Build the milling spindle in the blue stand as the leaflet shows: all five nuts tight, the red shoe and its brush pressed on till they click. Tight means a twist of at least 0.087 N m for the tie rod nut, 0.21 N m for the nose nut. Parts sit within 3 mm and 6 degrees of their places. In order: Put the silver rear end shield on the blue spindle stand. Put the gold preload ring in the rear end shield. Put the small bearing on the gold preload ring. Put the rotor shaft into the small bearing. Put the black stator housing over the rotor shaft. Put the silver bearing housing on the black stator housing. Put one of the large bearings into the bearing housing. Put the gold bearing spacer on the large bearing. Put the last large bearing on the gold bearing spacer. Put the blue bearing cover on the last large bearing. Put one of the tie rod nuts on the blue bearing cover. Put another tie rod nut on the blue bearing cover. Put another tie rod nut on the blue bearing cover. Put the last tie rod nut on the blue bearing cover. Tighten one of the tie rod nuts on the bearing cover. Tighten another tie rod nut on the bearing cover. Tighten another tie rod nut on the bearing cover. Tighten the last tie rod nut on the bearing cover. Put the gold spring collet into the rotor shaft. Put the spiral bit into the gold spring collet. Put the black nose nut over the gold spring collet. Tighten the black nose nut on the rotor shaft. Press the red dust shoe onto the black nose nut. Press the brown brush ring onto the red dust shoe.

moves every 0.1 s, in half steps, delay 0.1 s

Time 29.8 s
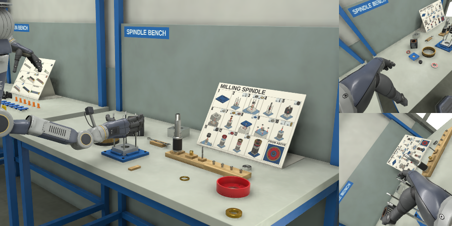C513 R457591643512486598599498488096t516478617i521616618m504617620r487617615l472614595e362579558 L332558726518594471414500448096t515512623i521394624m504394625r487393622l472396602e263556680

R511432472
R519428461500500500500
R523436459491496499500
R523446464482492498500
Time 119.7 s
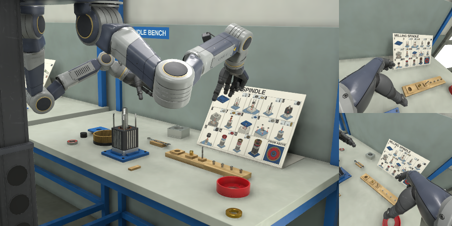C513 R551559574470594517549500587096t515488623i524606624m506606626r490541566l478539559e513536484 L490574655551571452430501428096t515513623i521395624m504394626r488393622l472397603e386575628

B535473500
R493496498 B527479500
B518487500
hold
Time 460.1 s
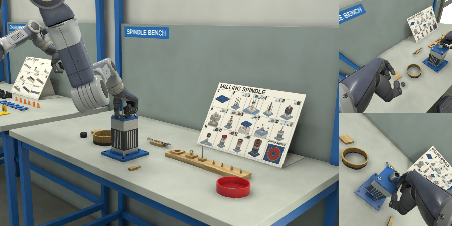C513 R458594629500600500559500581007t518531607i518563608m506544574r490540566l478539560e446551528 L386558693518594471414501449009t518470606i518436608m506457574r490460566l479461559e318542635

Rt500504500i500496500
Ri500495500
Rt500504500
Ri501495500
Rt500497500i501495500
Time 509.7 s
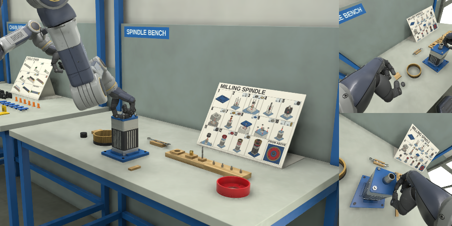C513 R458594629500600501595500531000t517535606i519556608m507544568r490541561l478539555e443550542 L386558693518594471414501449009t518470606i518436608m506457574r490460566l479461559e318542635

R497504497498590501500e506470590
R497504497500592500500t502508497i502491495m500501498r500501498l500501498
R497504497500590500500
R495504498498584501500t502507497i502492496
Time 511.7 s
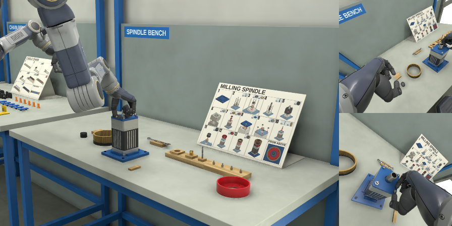C513 R458594629500600501578499562007t517531607i518563608m506543574r490540566l478539560e441552533 L386558693518594471414501449009t518470606i518436608m506457574r490460566l479461559e318542635

hold
Rt500504500i500495500
R502502495t500505500
R502504495498502501500i500494500
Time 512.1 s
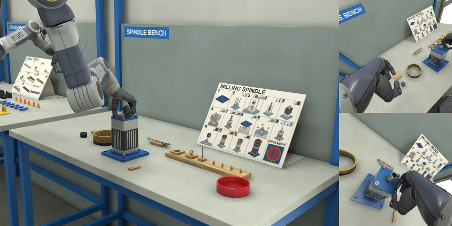C513 R458594629500600501578499562003t518534607i518560608m506543574r490540566l478539560e441552533 L386558693518594471414501449009t518470606i518436608m506457574r490460566l479461559e318542635

R500504496i501494500
Rt500497500i501495500
Rt500499498i500498498
Rt500502497i500498497m500500498r500500498l501500498
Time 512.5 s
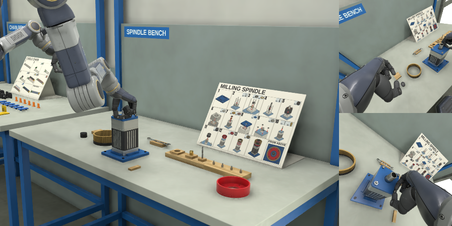C513 R458594629500600500579500561002t517533607i519556608m506543574r490540566l478539560e442552533 L386558693518594471414501449009t518470606i518436608m506457574r490460566l479461559e318542635

Rt501505498i501496498m500500497r500500497
Ri501495499m500500497l501500497
R498502494500504500500t501504499i501494498m500500497r500500497
R498502494498534501500t501505498i501493497m500500497r500500497l500500498
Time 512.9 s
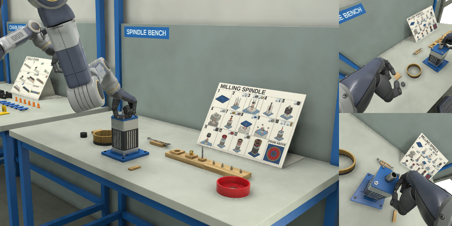C513 R458594628500600500580500560000t518535606i519556608m506543571r490540563l479539557e442552533 L386558693518594471414501449009t518470606i518436608m506457574r490460566l479461559e318542635

R496504495498568501500t500506497i501492496m500500497l500500498
R497504497500584500500t500507497m500500497r500501498l500501498
R495504498500586500500i501492496m500500497r500501498l500501498e511472586
R497502497500586500500t501508496i502491495r500501498l500501498
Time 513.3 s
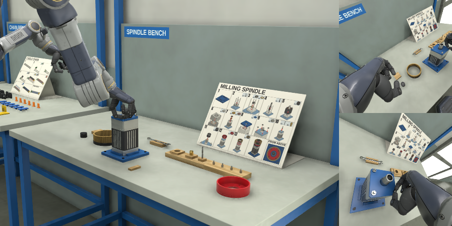C513 R458594628500600500600500509000t517535606i519556608m506543567r491541560l479540554e444548548 L386558693518594471414501449009t518470606i518436608m506457574r490460566l479461559e318542635

R497504497498588501500t502509496m500501498r499501498l500501498
R497504499498588501500i502490494m500501498r499501498l500501498
R497502499500582500500t501507497i501492496
R497502499500554500500t500502499i500497499m500499500r501500500l500500501
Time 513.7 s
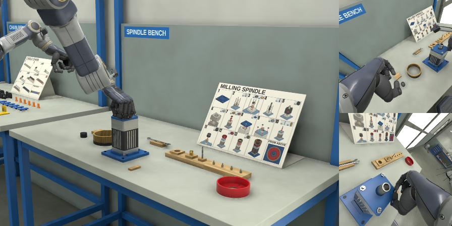C513 R457594628500600500585500448000t517535606i519556608m506544564r490542558l478541552e441542565 L386558693518594471414501449009t518470606i518436608m506457574r490460566l479461559e318541635

R500502500499524503500t500499500i500501500m500499501r501499501
R499500498501504502500t500497500i500502500
R499498498500492500500t501495502i500504500m500500501l500499500
R501496497500470500500t500496500i500504500
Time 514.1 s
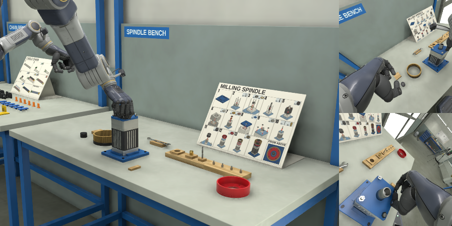C513 R457594628500600499581500442004t517532606i519558608m506543565r491541559l478541553e440541567 L386558693518594471414501449009t518470606i518436608m506457574r490460566l479461559e318542635

R501496497500448500500t500499500
R502498495500430500500i499503500m500500504r500500502l500500502e522526438
R502500495503416501500t501504500i500496500m500500509r499500508l501499507
R500500496503410501500t500505500m500500508
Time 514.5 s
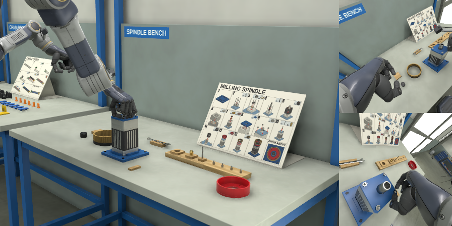C513 R458594628499600499599501488006t517531606i518561608m506543570r491540561l478540555e444546554 L386558693518594471414501449009t518470606i518436608m506457574r490460566l479461559e318542635

R500498496500410500500
R501498497500410500500t500503500i500495500r500500501l500500501e497522418
R502500499502414499500i499500500
R500502500502444499500t500502500i500501500
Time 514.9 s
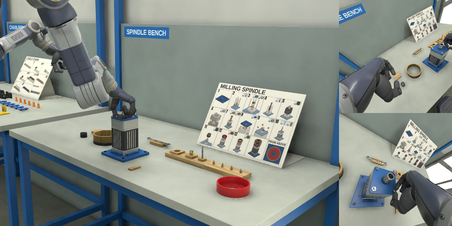C513 R458594628499600499585501553000t517536606i518557608m506543574r490540566l479539560e443552536 L386558693518594471414501449009t518470606i518436608m506457574r490460566l479461559e318542635

R499506498500476500500t501501499i501497498m500500499l500500499
R499506498500496500500i501495498m500500497r500500498l500500498
R499504496500510500500t501500499r500500497l501500497
R499504496500530500500t501502499m500500497
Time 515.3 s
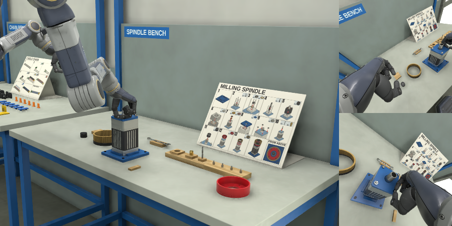C513 R458594628500600500581500559000t517535605i519556608m506543572r490540564l479539558e442552534 L386558693518594471414501449009t518470606i518436608m506457574r490460566l479461559e318542635

R498504494500552500500i501495498m500500498r500501498l500501498
R496504495498574501500m500500498r500501498
R497504497498588501500m500500498l500501499
R497504497500592500500e505468594
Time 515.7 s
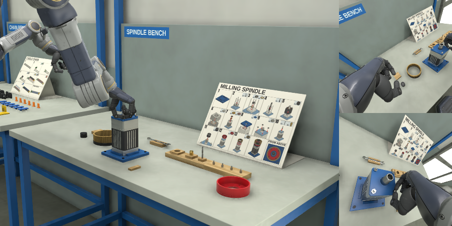C513 R458594628499600500599501513000t517535605i519556608m506543569r490541562l478540556e444549547 L386558693518594471414501449009t518470606i518436608m506457574r490460566l479461559e318542635

R497504499499592498500
R497504499497594499500
R497504499498588501500i500497499
R497502499498560501500t500501500i500499500
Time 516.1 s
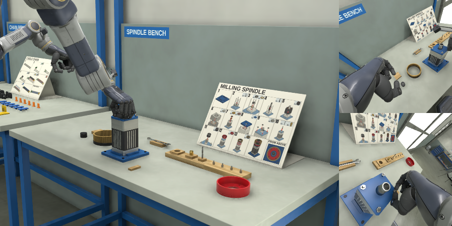C513 R457594628500600500586500449000t517535605i519556608m506543569r490541562l479540556e441541564 L386558693518594471414501449009t518470606i518436608m506457574r490460566l479461559e318541635

R499502498500528500500t500499500i500501500
R499500498500506500500t500497501i500502500
R501498497500492500500t501495501i500503500
R500496496500470500500t501496500i500504500
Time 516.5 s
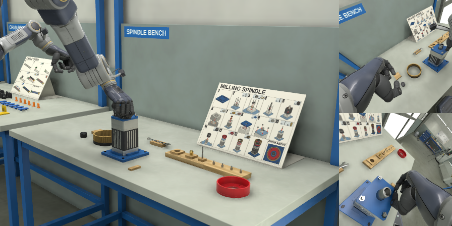C513 R457594628500600500582500442003t517533606i519558607m506543569r490541562l479540556e441540567 L386558693518594471414501449009t518470606i518436608m506457574r490460566l479461559e318541635

R500496496500450500500t501499499
R500498496500428500500t500501500i499503500m500500502r500500502l500500501
R500498496500414500500t500501501m500500504r500499503l500499502e521530424
R502498495500408500500m500500504l500499503
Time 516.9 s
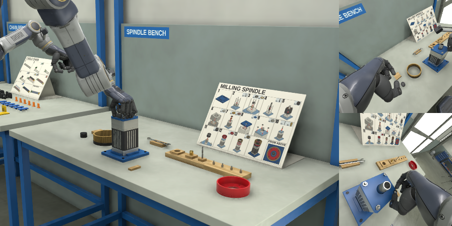C513 R458594628500600499598500481006t518532605i519561607m506543570r490541562l479540556e443545558 L386558693518594471414501449009t518470606i518436608m506457574r490460566l479461559e318542635

R503500497501406502500m500500503r500500502
R501500497501406502500m500500502r500500502
R501498497502414499500l500500501e488518423
R501498497502446499500
